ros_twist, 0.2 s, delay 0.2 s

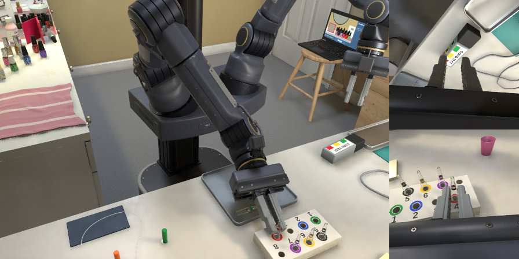R 653 -249 47, 90 -28 -34, -30 -95 -1, 10. L 505 165 132, 16 -31 -94, 88 47 0, 22. Camera 911 -607 558, -69 45 -57, 54 84 1

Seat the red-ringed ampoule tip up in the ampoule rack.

right_twist: {linear: {x: 0.000, y: 0.000, z: 0.000}, angular: {x: 0.00, y: 0.00, z: 0.00}}
right_gripper: {position: 0.008}
left_twist: {linear: {x: 0.000, y: 0.000, z: 0.000}, angular: {x: 0.00, y: 0.00, z: 0.00}}
left_gripper: {position: 0.022}
